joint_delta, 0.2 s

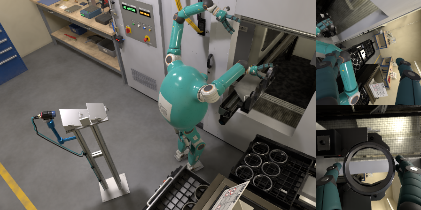R joints 114 18 -131 73 50 -98 136, 657 -193 1066, 67 -74 2, -1 2 100, 126, tips 0 -74 145, 12 71 147, -12 72 147. L joints 154 61 -79 87 -43 55 -15, 331 -73 1528, 36 -82 -45, -22 -54 81, 126, tips 0 75 145, 12 -74 147, -12 -74 147. Torso joints 481. Base. Camera -787 -1157 2363, 29 64 -72, 87 -49 -9

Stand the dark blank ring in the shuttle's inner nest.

R499495503498502496499500t500501500i500501499m500500500 Lt500500500i500501500m500500500 B500500500
